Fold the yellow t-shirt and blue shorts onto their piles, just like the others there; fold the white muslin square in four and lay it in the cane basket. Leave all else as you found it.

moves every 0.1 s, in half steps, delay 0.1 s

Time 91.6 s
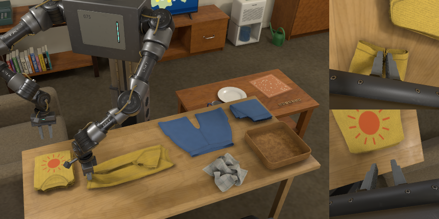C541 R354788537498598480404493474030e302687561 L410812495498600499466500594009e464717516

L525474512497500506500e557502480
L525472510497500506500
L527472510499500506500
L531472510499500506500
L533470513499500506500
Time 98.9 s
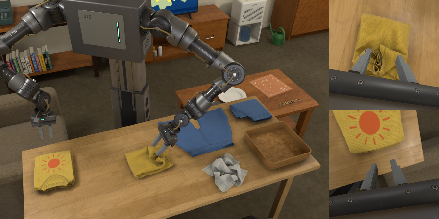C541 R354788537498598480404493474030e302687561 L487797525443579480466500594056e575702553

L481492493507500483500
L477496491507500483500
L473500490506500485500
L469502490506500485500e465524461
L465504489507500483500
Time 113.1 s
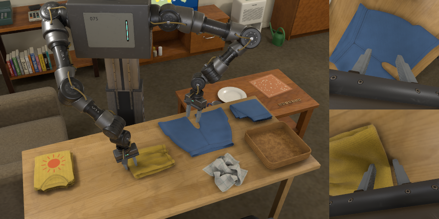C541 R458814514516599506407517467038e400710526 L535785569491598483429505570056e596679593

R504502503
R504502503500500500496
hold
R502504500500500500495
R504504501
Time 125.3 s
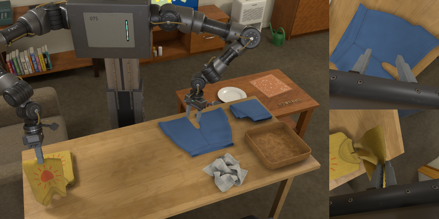C541 R376753466512590459525457413007e321657522 L535785569491598483429505570056e596679593

hold
hold
hold
hold
R507502493
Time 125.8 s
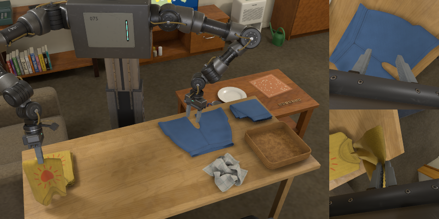C541 R376753466512590459525457413007e321657522 L535785569491598483429505570056e596679593

R512504486
R517508482
R515510482500498500500
R514510484
R512510488
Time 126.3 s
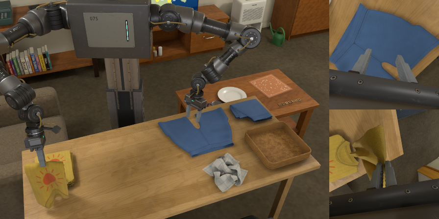C541 R379754463512591459525457413007e325659520 L535785569491598483429505570056e596679593

R509512491
R507516493500498500500
R504520499
R499524504498500500500
R497526510496500499500
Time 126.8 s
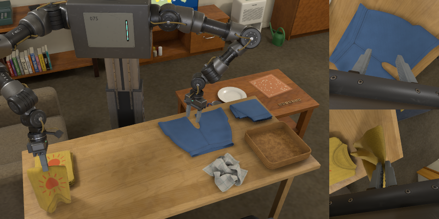C541 R381758461513591460526458413007e328662518 L535785569491598483429505570056e596679593

R496526516496500499500
R495522520496500499500
R495514520494500499500
R495508523494500499500
R492506525494500497500e482500512
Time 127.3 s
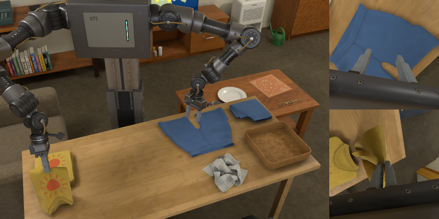C541 R380764464513589456526454415007e325666520 L535785569491598483429505570056e596679593

R492504529e478498513
R490502531496500499500
R489502533496500499500
R489502533494500499500
R490502531494500497500
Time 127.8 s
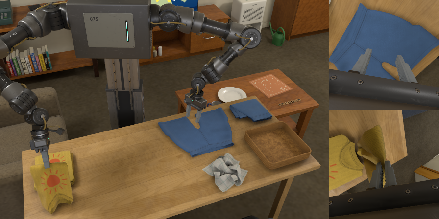C541 R378765472514587453525451417007e320667523 L535785569491598483429505570056e596679593

R492502529
R492504527496500497500
R492504527494500499500
R490506527494500499500
R492504525494500499500
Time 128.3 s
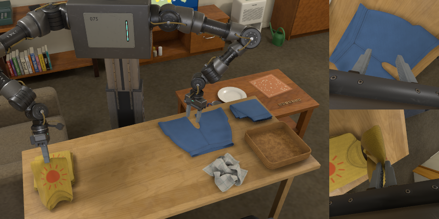C541 R375766479515585449524447419007e314670528 L535785569491598483429505570056e596679593

R493504523
R493506521496500497500
R493506519496498497500
R493506519494500499500
R495504518494500499500
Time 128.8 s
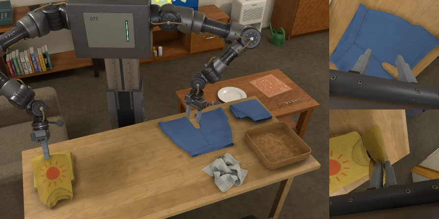C541 R374767485516583446524444421007e309672533 L535785569491598483429505570056e596679593

R495504518
hold
hold
hold
hold
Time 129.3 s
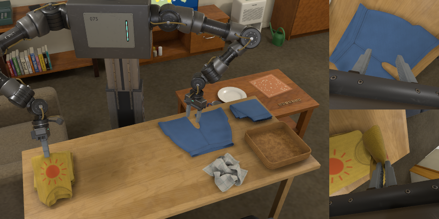C541 R373768488517581444523442422007e306674536 L535785569491598483429505570056e596679593

hold
hold
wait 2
R499502508498500500500
R496504514
R493506519496500499500
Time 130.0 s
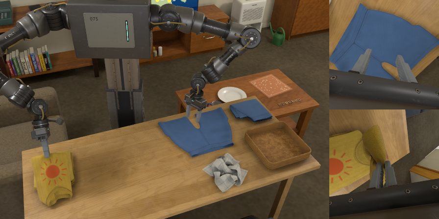C541 R373768488517581444523441422007e306675536 L535785569491598483429505570056e596679593

R493506519
R493506519496500497500
R495508520496500497500
R495510521496500499500
R495510523496498499500
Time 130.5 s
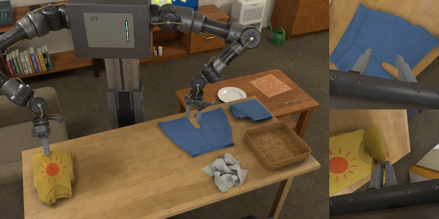C541 R371770493518579442522439424007e303678541 L535785569491598483429505570056e596679593

R493510523496498499500
R492512525496500497500e483526534
R492512525494500497500e482532540
R492514525494500499500e484532538
R491514523494500499500e487528534
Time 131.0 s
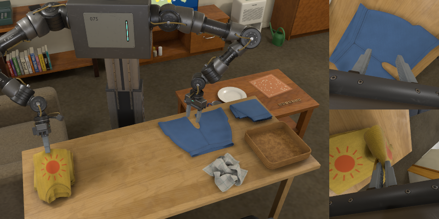C541 R369773499519577439522436426007e299684548 L535785569491598483429505570056e596679593

R493514523
R493516523494500497500
R492518525
R492520525494500499500
R493520523
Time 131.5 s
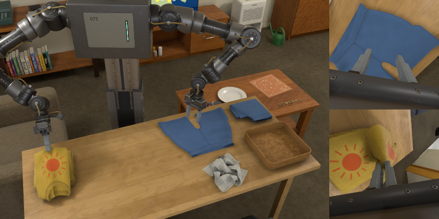C541 R367777505520574436521433429007e296690556 L535785569491598483429505570056e596679593

R495522523496500499500
R495522523496500497500
R495524523494500497500
R493524521
R495524520496500499500
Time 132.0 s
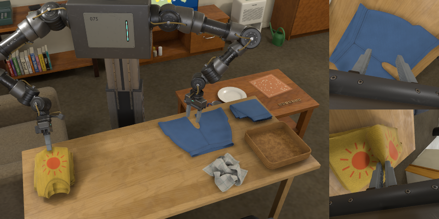C541 R366783511520572433521430431007e296696561 L535785569491598483429505570056e596679593

R495524518496500499500
R495526518494500499500
R494524515e504528525
R496524516496500499500
R494524515496500499500
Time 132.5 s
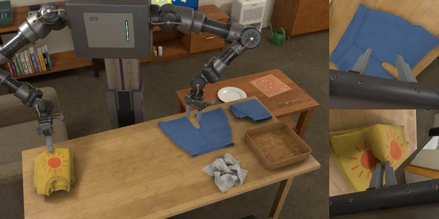C541 R364789515521569431520428434007e298703565 L535785569491598483429505570056e596679593

R496522514496500497500
R497522510496500497500
R499522508496500499500
R499522508496500499500
R499520508496500499500
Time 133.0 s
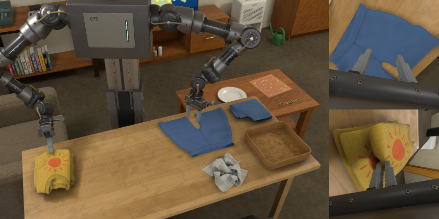C541 R363795518522567429519425436007e299708568 L535785569491598483429505570056e596679593

R499520508496500499500
R499518506
R497516504498500500500
R500510502
R500504502
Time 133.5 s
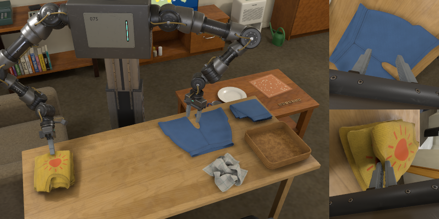C541 R363800520522565427519424438007e302712570 L535785569491598483429505570056e596679593

hold
hold
R499502504
R497502508
R497502510
R496502512
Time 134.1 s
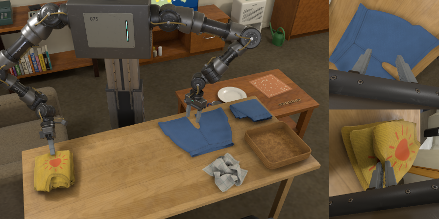C541 R363801521522564427519424438007e302712571 L535785569491598483429505570056e596679593

R496504514
R496506516
R496504514
R496504514
R496504514
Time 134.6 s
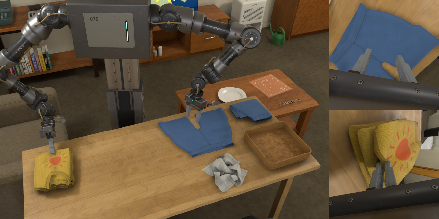C541 R362801524522564427519424438007e302713572 L535785569491598483429505570056e596679593

R496504514500502500500
R496504512
R497502510
hold
hold
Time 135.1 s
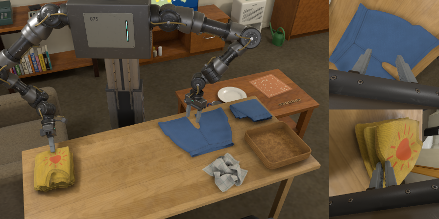C541 R361802527522564427518423438007e302714574 L535785569491598483429505570056e596679593

hold
R500502502500500500510
hold
hold
hold
R500498498500500500509
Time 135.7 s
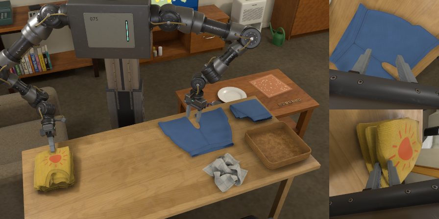C541 R361803527522564426518423438017e302714575 L535785569491598483429505570056e596679593

R500498498
hold
hold
R500500502
R496500512
R493498521
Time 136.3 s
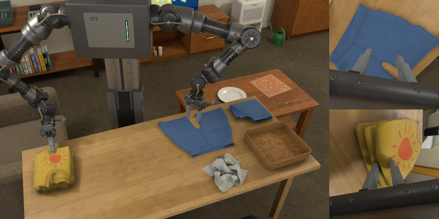C541 R361802527522564426518423438026e302714575 L535785569491598483429505570056e596679593

R490498531e494496511
R489496533e494496511
R491494533500498498500
R494490529502498500500
R494486525506500501500
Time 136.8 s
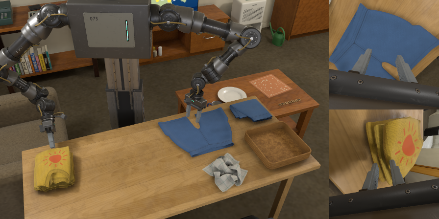C541 R359801534522564427518423438026e300713578 L535785569491598483429505570056e596679593

R493480523512500504500
R493476519514500504500e473470518
R496472516512500504500
R498472514512500504500
R499474510510500503500
